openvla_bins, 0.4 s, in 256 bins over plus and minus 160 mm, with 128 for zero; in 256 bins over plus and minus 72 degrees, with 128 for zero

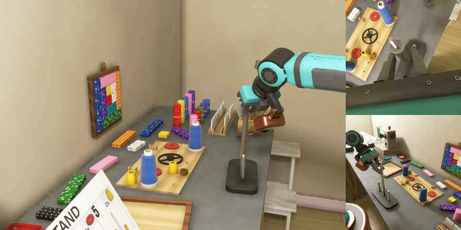R 230 -9 1132, -20 51 83, 95 -10 29, 32. Base. Camera 572, 0 -95 -31

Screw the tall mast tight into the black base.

128 115 124 97 132 119 75 128 128 128
